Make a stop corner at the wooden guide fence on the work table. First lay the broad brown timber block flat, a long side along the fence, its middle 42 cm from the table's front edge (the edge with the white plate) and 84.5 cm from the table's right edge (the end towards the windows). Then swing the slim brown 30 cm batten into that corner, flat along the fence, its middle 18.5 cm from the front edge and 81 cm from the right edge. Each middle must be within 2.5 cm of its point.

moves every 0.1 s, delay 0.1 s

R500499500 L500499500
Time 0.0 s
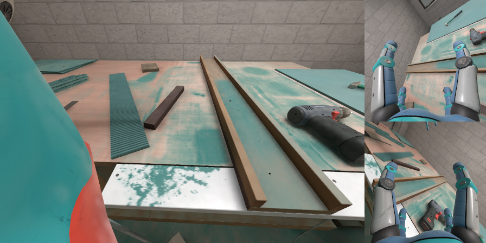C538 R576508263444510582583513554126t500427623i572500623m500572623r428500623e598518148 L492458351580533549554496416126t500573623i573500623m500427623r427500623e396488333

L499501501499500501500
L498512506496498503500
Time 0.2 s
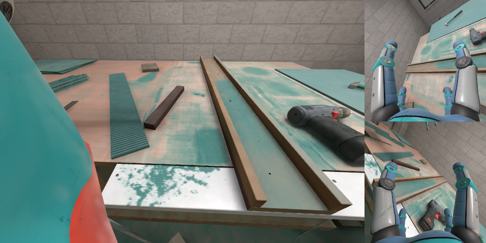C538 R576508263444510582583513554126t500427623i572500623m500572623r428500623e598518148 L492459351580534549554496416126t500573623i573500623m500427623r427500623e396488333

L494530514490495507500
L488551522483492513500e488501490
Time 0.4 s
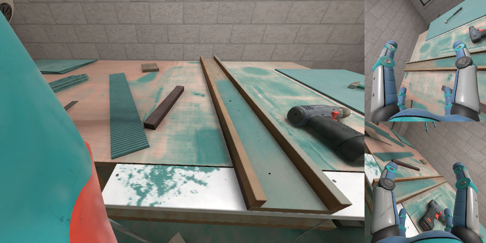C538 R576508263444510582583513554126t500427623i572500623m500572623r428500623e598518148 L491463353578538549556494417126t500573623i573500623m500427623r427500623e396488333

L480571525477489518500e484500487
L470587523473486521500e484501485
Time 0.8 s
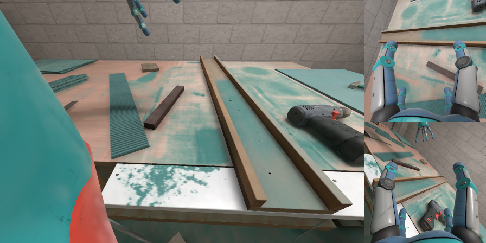C538 R576508263444510582583513554126t500427623i572500623m500572623r428500623e598518148 L480497363554574541572484433126t500573623i573500623m500427623r427500623e390489327

L438591495472483526500e482497482
R499499499 L436580486475484524500e484495483
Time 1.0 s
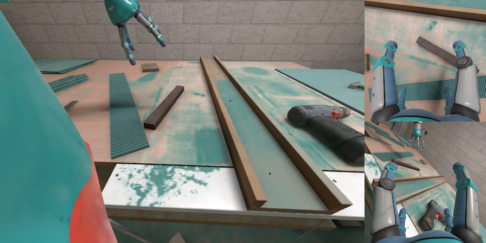C538 R576508263444510582583513554126t500427623i572500623m500572623r428500623e598518148 L467519363533590527583486446126t500573623i573500623m500427623r427500623e385490323

L440564481479486521500e486494485
L450545481483490517500e490495489
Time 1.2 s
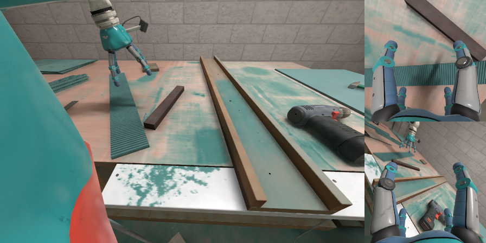C538 R576508263444510582583513554126t500427623i572500623m500572623r428500623e598518148 L452536358515598513591492458126t500573623i573500623m500427623r427500623e382489319

L467526486489494511500e495497494
L485511493495497505500e497498497
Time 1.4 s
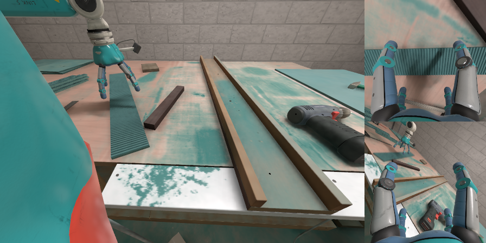C538 R576508263444510582583513554126t500427623i572500623m500572623r428500623e598518148 L442545354503600502594498465126t500573623i573500623m500427623r427500623e379488317

L496502497499499502500
hold
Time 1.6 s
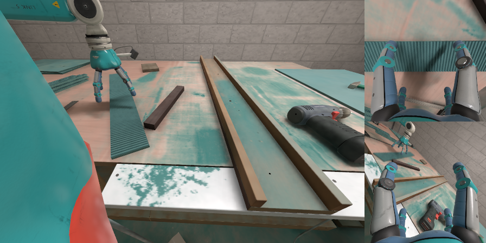C538 R576508263444510582583513554126t500427623i572500623m500572623r428500623e598518148 L440546353500600500594500467126t500573623i573500623m500427623r427500623e378487316

L500498500
hold
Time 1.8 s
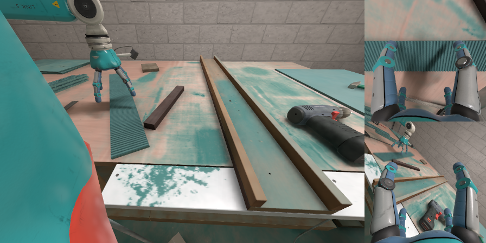C538 R576508263444510582583513554126t500427623i572500623m500572623r428500623e598518148 L440546353500600500594500466126t500573623i573500623m500427623r427500623e378487316

hold
hold
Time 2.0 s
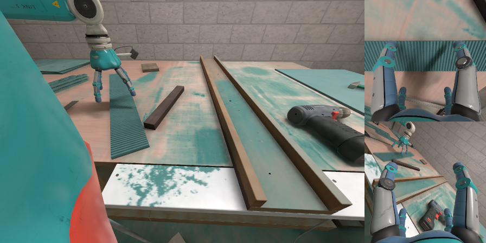C538 R576508263444510582583513554126t500427623i572500623m500572623r428500623e598518148 L440546353500600500594500466126t500573623i573500623m500427623r427500623e378487316

L500498500
hold
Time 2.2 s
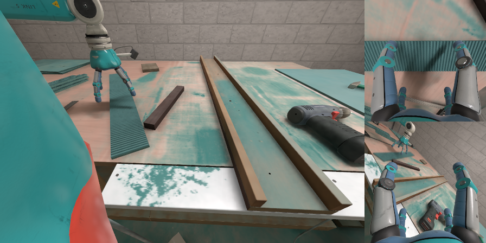C538 R576508263444510582583513554126t500427623i572500623m500572623r428500623e598518148 L440546353500600500594500466126t500573623i573500623m500427623r427500623e378487316

hold
hold
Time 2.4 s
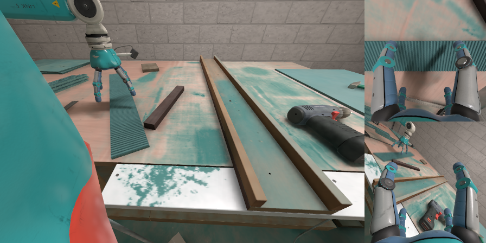C538 R576508263444510582583513554126t500427623i572500623m500572623r428500623e598518148 L440546353500600500594500466126t500573623i573500623m500427623r427500623e378487316

Lt500503499i503500499m500497499r497500499
Lt500512494i512500494m500488494r488500494
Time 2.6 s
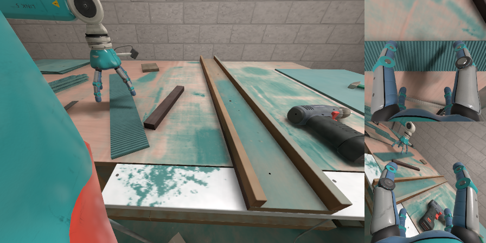C538 R576508263444510582583513554126t500427623i572500623m500572623r428500623e598518148 L440546353500600500594500466126t500573623i573500623m500427623r427500623e378487316

Lt500523485i523500485m500477485r477500485
Lt500527479i527500479m500473479r473500479
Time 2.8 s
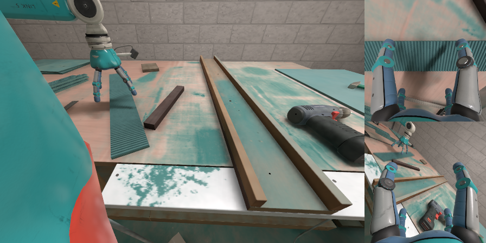C538 R576508263444510582583513554126t500427623i572500623m500572623r428500623e598518148 L440546353500600500594500466126t500580620i580500620m500420620r420500620e378487316

Lt500520482i522500481m500478481r478500481
hold
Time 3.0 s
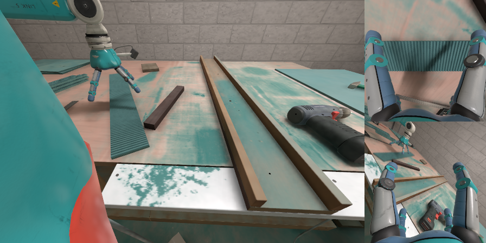C538 R576508263444510582583513554126t500427623i572500623m500572623r428500623e598518148 L440546353500600500594500466126t500599606i598500607m500402607r402500607e378487316

hold
hold
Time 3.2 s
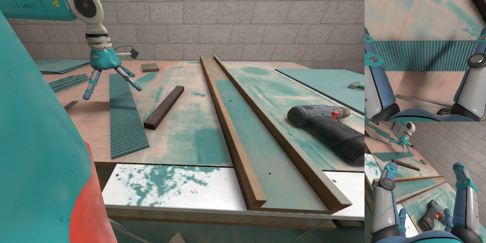C538 R576508263444510582583513554126t500427623i572500623m500572623r428500623e598518148 L440546353500600500594500466126t500604601i604500601m500396601r396500601e378487316

L500500500i500500501m500500501r500500501
L501507500t500493507i491500509m500509509r509500509
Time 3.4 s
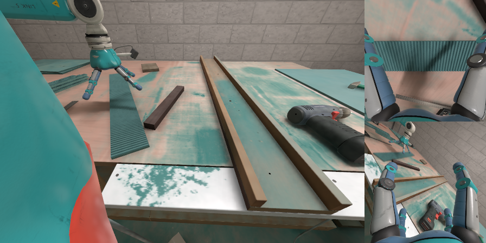C538 R576508263444510582583513554126t500427623i572500623m500572623r428500623e598518148 L440546353500600500594500466126t500605599i604500600m500396600r396500600e378487316

L501515501t500489509i487500510m500513510r513500510
L501520501i487500510m500513510r513500510
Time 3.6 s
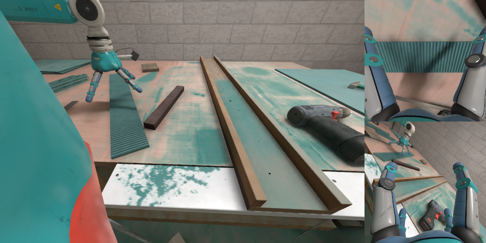C538 R576508263444510582583513554126t500427623i572500623m500572623r428500623e598518148 L440548353500600500594500466126t500599605i599500606m500401606r401500606e379487316

L501520501i490500507m500510507r511500507
L501519500i495500503m500504503r505500503
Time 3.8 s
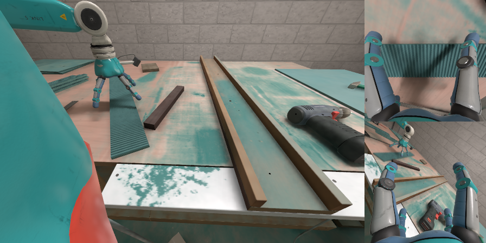C538 R576508263444510582583513554126t500427623i572500623m500572623r428500623e598518148 L440553353500600500594500466126t500589615i590500612m500410612r410500612e379489316

L501516500t500502496m500502501r503500502
L500513500t500495502i498500501m500502501
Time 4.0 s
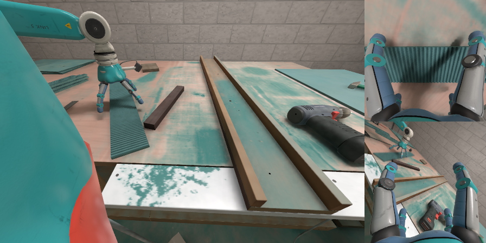C538 R576508263444510582583513554126t500427623i572500623m500572623r428500623e598518148 L440557353500600500594500466126t500593610i587500614m500412614r413500614e380491316

L500509500t500501499m500503502
Lt500498501i490500505m500510505r510500505
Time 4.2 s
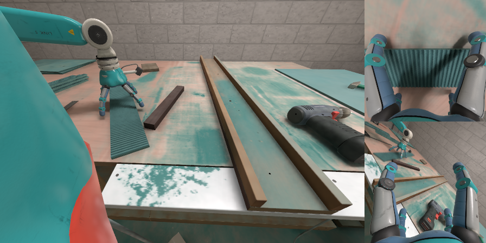C538 R576508263444510582583513554126t500427623i572500623m500572623r428500623e598518148 L441560353500600500594500466126t500590612i586500614m500413614r414500614e381493316

Lt500497502i500500501m500501500r501500500
L499499499t500494504i494500503m500507503r507500503
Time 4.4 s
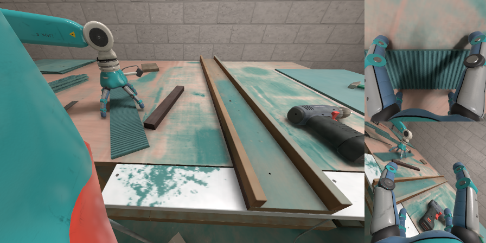C538 R576508263444510582583513554126t500427623i572500623m500572623r428500623e598518148 L441561354500600500594500466126t500591611i582500617m500418617r418500617e381493316

Lt500488507i484500507m500516507r516500507
Lt500500501i499500500m500499500r499500500
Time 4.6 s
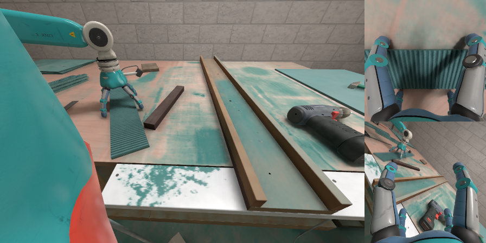C538 R576508263444510582583513554126t500427623i572500623m500572623r428500623e598518148 L440561353500600500594500466126t500586614i581500618m500420618r420500617e381493316

L500500500t500501500i508500496m500491496r492500496
L500499500i513500493m500487493r487500493
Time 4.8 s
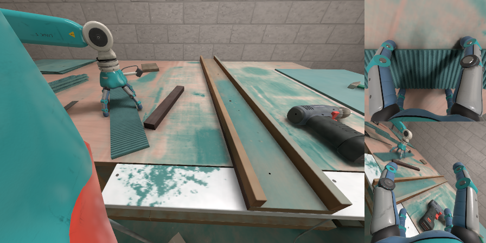C538 R576508263444510582583513554126t500427623i572500623m500572623r428500623e598518148 L440561353500600500594500466126t500584616i576500620m500423620r423500619e381493316

Li507500496m500493496r493500496
hold
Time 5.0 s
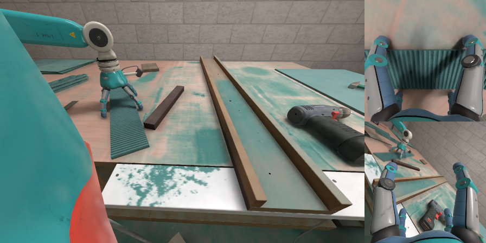C538 R576508263444510582583513554126t500427623i572500623m500572623r428500623e598518148 L441561353500600500594500466126t500585615i585500616m500415616r415500615e381493316

hold
hold
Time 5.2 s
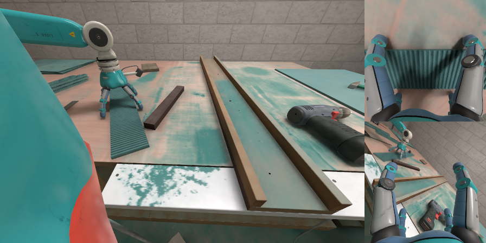C538 R576508263444510582583513554126t500427623i572500623m500572623r428500623e598518148 L441561353500600500594500466126t500586615i586500615m500414615r414500614e381493316

hold
Lt500495504i495500503m500506504r505500503
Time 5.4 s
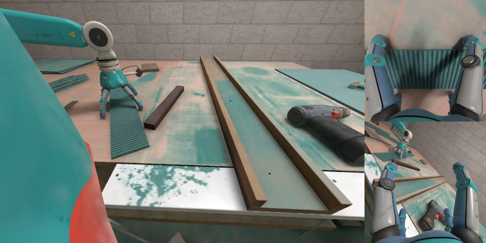C538 R576508263444510582583513554126t500427623i572500623m500572623r428500623e598518148 L441561353500600500594500466126t500586615i586500615m500414615r414500614e381493316

Lt500488508i488500508m500513508r511500508
Lt500487507m500513508r511500507
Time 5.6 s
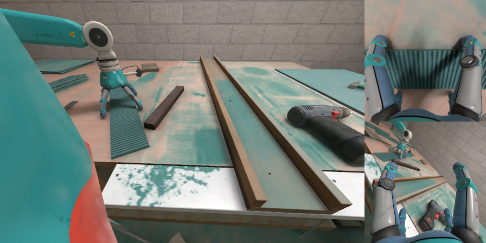C538 R576508263444510582583513554126t500427623i572500623m500572623r428500623e598518148 L441561353500600500594500466126t500583617i584500616m500416617r416500616e381493316

Lt500488504i489500506m500512505r512500506
Lt500490502i487500503m500513502r514500503
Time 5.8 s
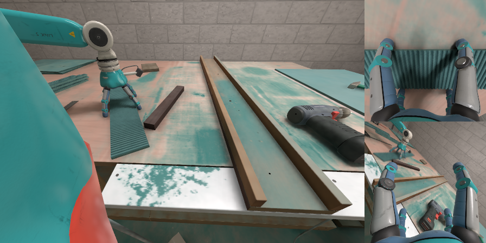C538 R576508263444510582583513554126t500427623i572500623m500572623r428500623e598518148 L441561353500600500594500466126t500577621i578500620m500423621r421500620e381493316

Lt500494501i487500501m500511501r512500502
Lt500504499m500510501r512500501
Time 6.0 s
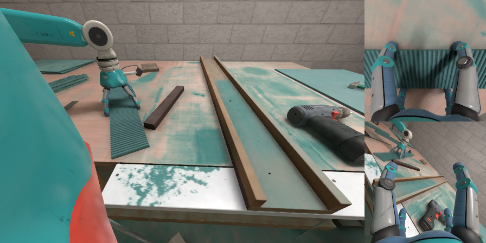C538 R576508263444510582583513554126t500427623i572500623m500572623r428500623e598518148 L441560354500600500594500466126t500571622i570500623m500431623r429500622e381493316

L499501500t500506498i498500501m500504501r504500501
Lt500489504i473500505m500528504r528500505
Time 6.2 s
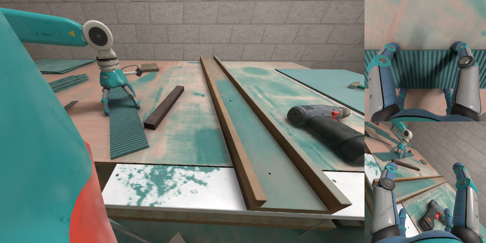C538 R576508263444510582583513554126t500427623i572500623m500572623r428500623e598518148 L441561353500600499594500466126t500573622i569500622m500431622r431500622e381493316

Lt500470506i448500500m500552498r552500499
Lt500459504i433500491m500566489r566500490
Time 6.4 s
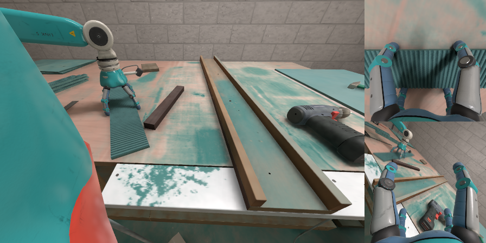C538 R576508263444510582583513554126t500427623i572500623m500572623r428500623e598518148 L441560353500600499594500466124t500571623i568500623m500433623r433500623e381493317

L499502501501499500500i433500489m500565488
Li434500490
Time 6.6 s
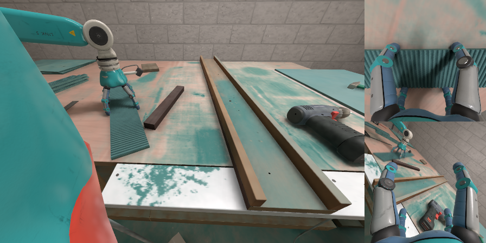C538 R576508263444510582583513554126t500427623i572500623m500572623r428500623e598518148 L441560353500600499594500466121t500569624i567500623m500435623r435500623e381493317

hold
hold
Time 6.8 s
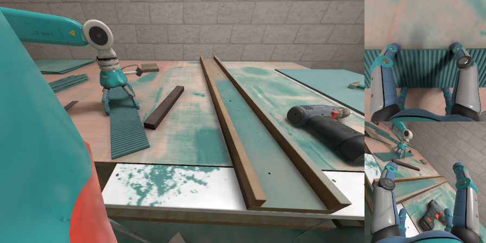C538 R576508263444510582583513554126t500427623i572500623m500572623r428500623e598518148 L441560353500600499594500466121t500569624i567500623m500435623r435500624e381493317

L497502503
L489501511
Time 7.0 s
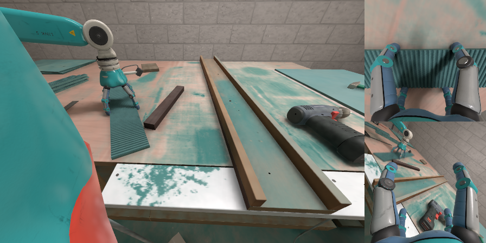C538 R576508263444510582583513554126t500427623i572500623m500572623r428500623e598518148 L441560353500600499594500466121t500569624i567500623m500435623r435500624e381493317

L482501521
L482501529
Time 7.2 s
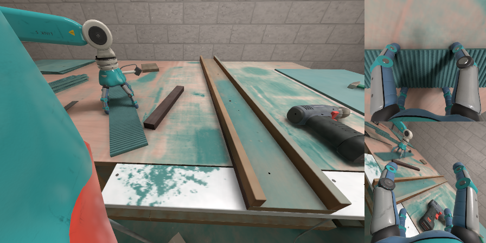C538 R576508263444510582583513554126t500427623i572500623m500572623r428500623e598518148 L438560356500600499594500467121t500569624i567500623m500435623r436500624e380493316

L486501535501501500500
L492501539501502500500
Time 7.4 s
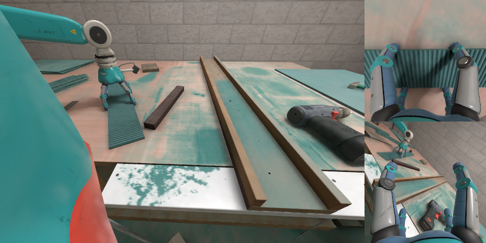C538 R576508263444510582583513554126t500427623i572500623m500572623r428500623e598518148 L435560363500600499594500467121t500569624i567500623m500435623r436500624e381492317

L496501540501503500500
L498501540501503500500
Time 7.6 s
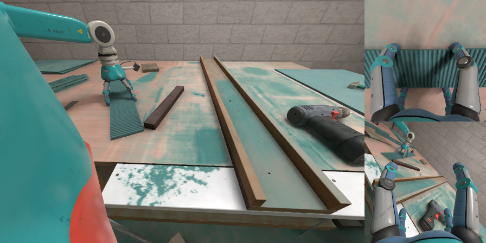C538 R576508263444510582583513554126t500427623i572500623m500572623r428500623e598518148 L433560371500600499594500465121t500569624i567500623m500435623r436500624e383492320

L498501541501503500500
L498500541501504500500i434499490m501564488r562499489
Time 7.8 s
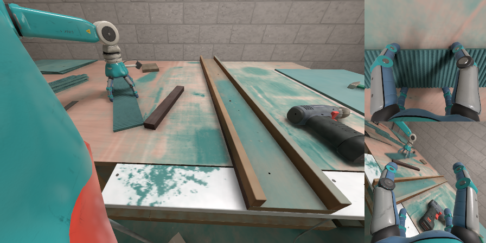C538 R576508263444510582583513554126t500427623i572500623m500572623r428500623e598518148 L433560379500600499593500463121t500569624i567500623m500435623r436500624e387492324

L498501541501504500500i434499490m501564488r562499489
L499501540501503500500i434499490m501564488r562499489
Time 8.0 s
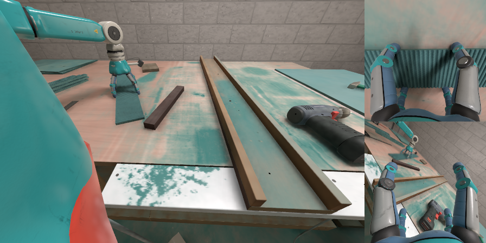C538 R576508263444510583583513554126t500427623i572500623m500572623r428500623e598518148 L433561388500600499592500460121t500569624i567500623m500435623r436500624e392494328

L499501539501503499500i434499489m501564488r562499489
L500501536501505499500i434498489m502565488r562498489
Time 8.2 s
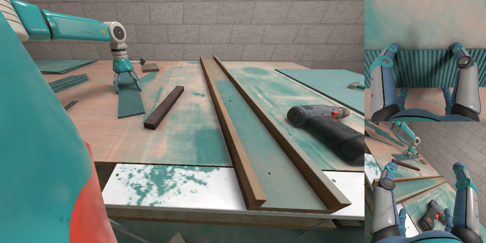C538 R576508263444510583583513554126t500427623i572500623m500572623r428500623e598518148 L432561394500600499591500459121t500569624i567500623m500435623r436500624e398495333

L502501531501506500500i434498489m502565488r562498489
L506501524501508500500i434498489m502565488r562498489
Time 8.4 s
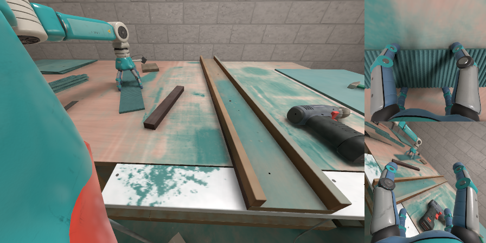C538 R576508263444510583583513554126t500427623i572500623m500572623r428500623e598518148 L432561404500600499589500455121t500569624i567500623m500435623r436500624e405496337

L508501517501510499500i434498489m502565488r562498489
L509501512501512499500i434498489m502565488r562498489
